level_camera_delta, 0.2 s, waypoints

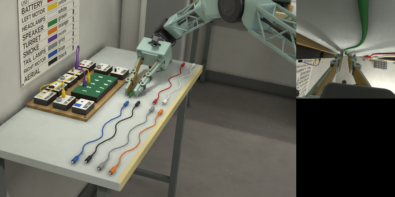R 5 773 1637, -36 39 -85, 92 0 -40, 23. Camera 1577, 3 44 90, 100 -8 0

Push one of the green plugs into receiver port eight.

R500502500500500500477
